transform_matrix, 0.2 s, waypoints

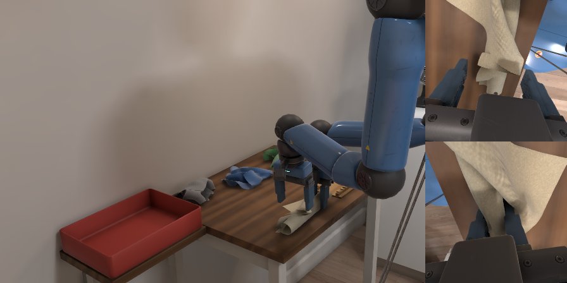R 409 -51 17, 0 1 -100, 100 8 0, 26. L 399 85 77, 1 -12 -99, -100 -9 0, 79. Base. Camera -336 1121 702, 67 -66 -33, -71 -70 -5
right matrix: -0.084 0.996 -0.001 0.409 0.996 0.084 0.006 -0.051 0.006 0.000 -1.000 0.017; gripper: 0.026
left matrix: 0.085 -0.996 0.007 0.399 -0.989 -0.085 -0.120 0.085 0.120 0.004 -0.993 0.077; gripper: 0.079
base: 0.000 0.000 0.000

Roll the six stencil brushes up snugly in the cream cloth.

right matrix: -0.084 0.996 -0.002 0.410 0.996 0.084 0.004 -0.051 0.004 -0.001 -1.000 0.016; gripper: 0.024
left matrix: 0.095 -0.995 0.023 0.396 -0.963 -0.098 -0.250 0.087 0.251 0.002 -0.968 0.069; gripper: 0.088
